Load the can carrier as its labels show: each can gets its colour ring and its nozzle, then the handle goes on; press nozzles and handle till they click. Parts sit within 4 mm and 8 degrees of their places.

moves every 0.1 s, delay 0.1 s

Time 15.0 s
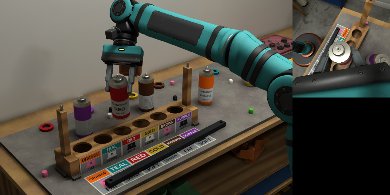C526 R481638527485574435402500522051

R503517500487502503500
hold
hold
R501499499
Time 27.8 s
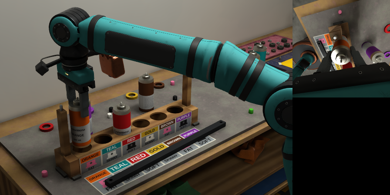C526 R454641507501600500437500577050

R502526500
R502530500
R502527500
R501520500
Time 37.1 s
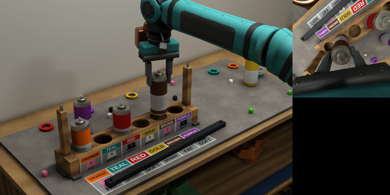C526 R508639551500600500406500467050

R500515499
R501520499
R501526499
R501530499
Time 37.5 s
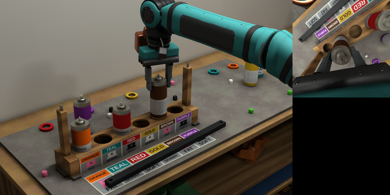C526 R508646551500600500406500467050

R500528499
R500521499
R500510499
hold
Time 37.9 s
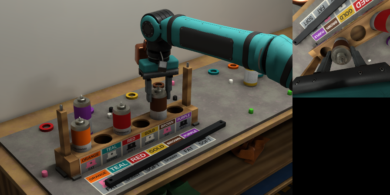C526 R508655551500600500406500467050

R501499499
hold
hold
hold
R501499499500500500511
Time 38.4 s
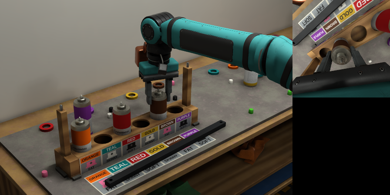C526 R508655551500600500406500467050

hold
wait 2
R500497499
R500489499
R501477499
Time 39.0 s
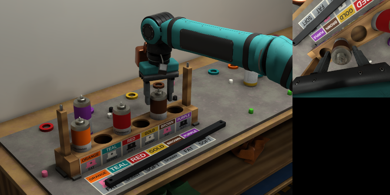C526 R508654551500600500406500467061

R502459500
R505446503
R512439511501500500500
R520442520502500500500
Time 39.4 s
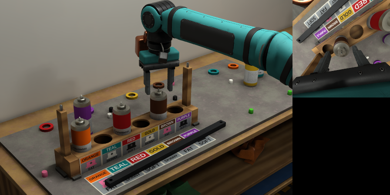C526 R509641552500600500406500467061

R530452531503500501500
R538465540503500501500
R545479546503500501500
R547491549504500501503
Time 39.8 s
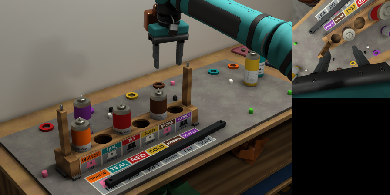C526 R519626563499600503406500467061

R548500550504500501500
R548505550505500501506
R548508550504500501500
R547508549505500501504
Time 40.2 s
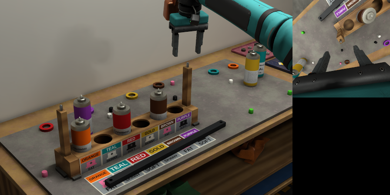C526 R537626582497600508406499467067

R547508549505500501500
R547508549505500501503
R547509549504500501500
R547509549504500501503
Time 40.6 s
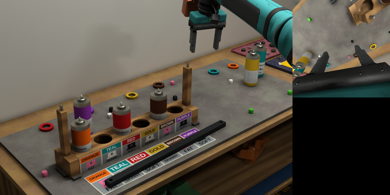C526 R551629597495599512406499467074

R547508549504500501500
R547508549505500501500
R547508549505500501500
R547508549505500501500
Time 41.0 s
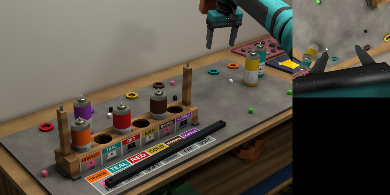C526 R567633614493598516406499467077

R547508549504500501500
R547508549504501501500
R547508549504501501500
R547508549505500500500
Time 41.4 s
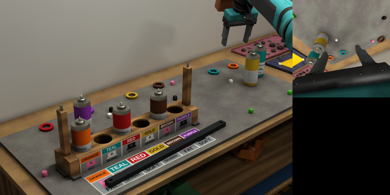C526 R583636632492598521406499467077

R547508549505500500500
R547508549505500501500
R546508548504500501500
R545507546504500501500
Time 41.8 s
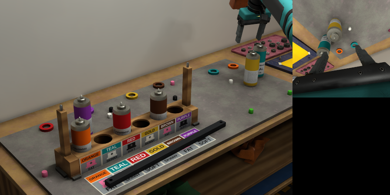C526 R599639649491596525406500467077

R537506538503500501500
R527504528503500501500
R515501515
hold
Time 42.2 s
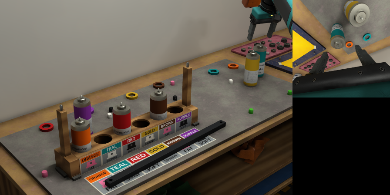C526 R611642662489595528406499467077

hold
hold
hold
R499509497
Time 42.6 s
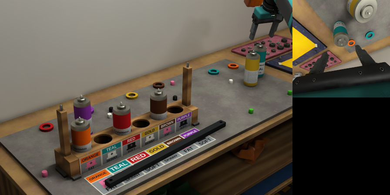C526 R612642663490595529406500467077

R498519495
R498529494
R499531495
R500527497
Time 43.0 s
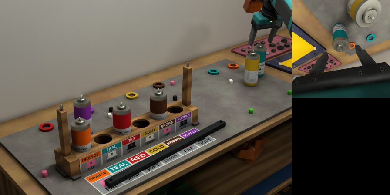C526 R611650662490595529406500467077

R500519498
R500512498
R500509498
hold
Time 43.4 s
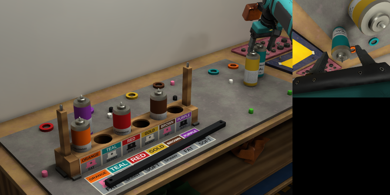C526 R611656662490595529406500467077

R501502499
hold
R501499499500500500460
R500498499500500500460
R500498498500500500460
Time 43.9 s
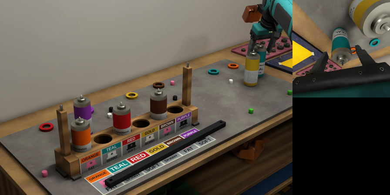C526 R611657662490595529406500467067

R500498498500500500460
R500498498500500500490
R500498498500500500490
R500498498500500500490
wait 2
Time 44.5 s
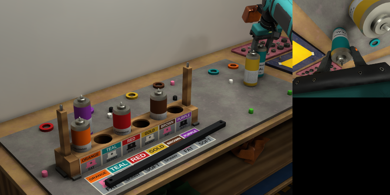C526 R611657662490595529406500467051

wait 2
R500487499
R500474499
R500455499
R499441497
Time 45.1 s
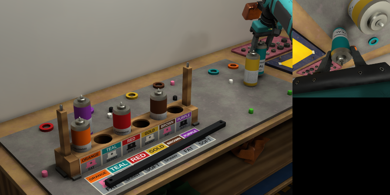C526 R611651662490595529406500467051

R494432494501499500500
R487431490500497500500
R476436483500494500500
R466444476500492500500
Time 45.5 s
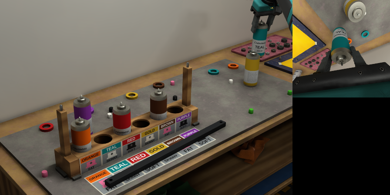C526 R607629659489595529407500464051

R456455468500490500500
R449466463500488500500
R445478459500487501500
R444487457500486501500
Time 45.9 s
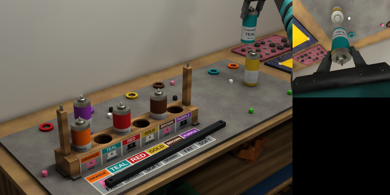C526 R591616648486595527412500452051

R443492456500486501500
R443494455500486500500
R444495454500486500500
R444495453500486500500
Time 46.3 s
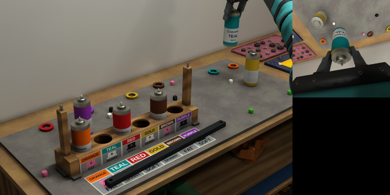C526 R571615634482595524421500438051

R445495452500486501500
R445495452500486501500
R446496451500486501500
R447496450500486500500
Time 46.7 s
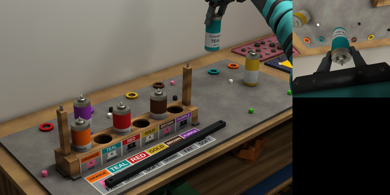C526 R552614618478595521433500426051

R448495449500486500500
R448495449500486501500
R449495449500485501500
R449496448500486501500
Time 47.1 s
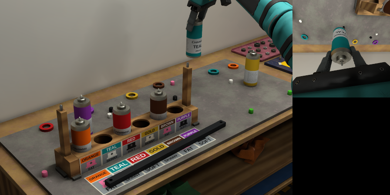C526 R532613599474595517448501415051

R450495447500486500500
R451495446500486500500
R452495446500486500500
R452496445499486501500
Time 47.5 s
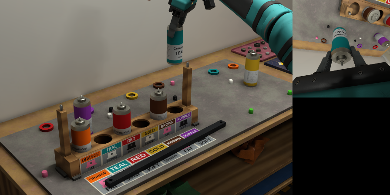C526 R517612583472595513461501408051

R453496445499486501500
R454496444499486501500
R455495443500485500500
R455495443500485500500
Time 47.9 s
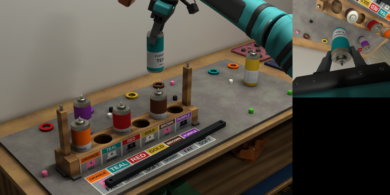C526 R501611565470595507477500403051

R455495442500486500500
R456496442500486501500
R457497441500486501500
R458500441499486501500
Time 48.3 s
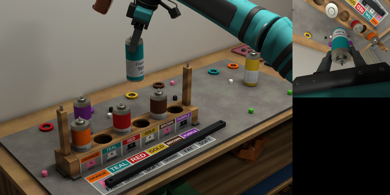C526 R486611546469595503493501400051

R459506441499486500500
R461514442499487500500
R466526447500488500500
R472537455500490501500
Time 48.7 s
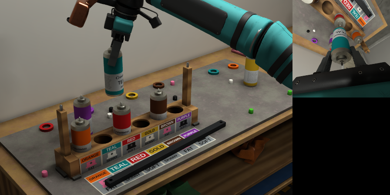C526 R472615526470595498509500400051

R481550469500493501500
R489558482499496501500
R495552492499498500500
R500540497
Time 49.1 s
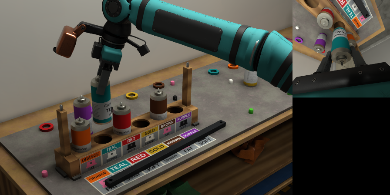C526 R467633518469595495516500401051

R501522499
hold
hold
hold
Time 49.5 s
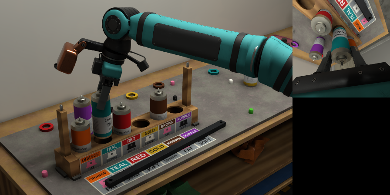C526 R467639518470595495516500401051

hold
hold
R501498500
R501498501
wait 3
R501503499
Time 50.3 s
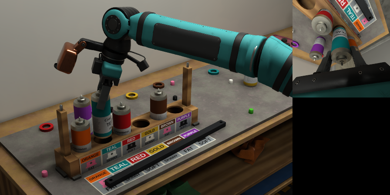C526 R467639518470595495516500401051

R501509500
R501516500
R501520500
R501526499
